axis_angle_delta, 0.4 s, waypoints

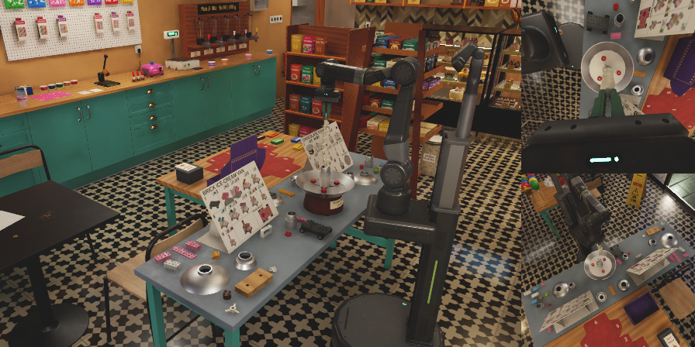R 407 -166 507, 0 1 -100, 99 -10 0, 9. Base. Camera 130 1826 1093, 26 -87 -41, -96 -29 0

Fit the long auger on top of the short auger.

position: -1.0 -3.6 -2.7; rotation: 0.57 0.79 0.25 0.1; gripper: 0.0
base: 0.0 0.0 0.0
